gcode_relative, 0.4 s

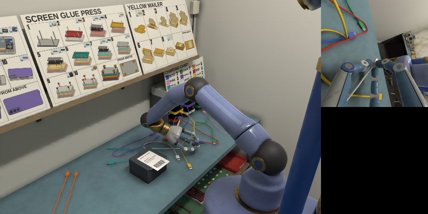R 424 -148 43, -75 -47 -46, -66 61 44, 9, tips 0 -14 146, 10 5 144, -11 7 146. Base. Camera -130 734 759, 59 -67 -45, -75 -66 0

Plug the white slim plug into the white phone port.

G91 G1 X0.0 Y0.7 Z6.5 A0.7 B-1.4 C-3.5 S0.0
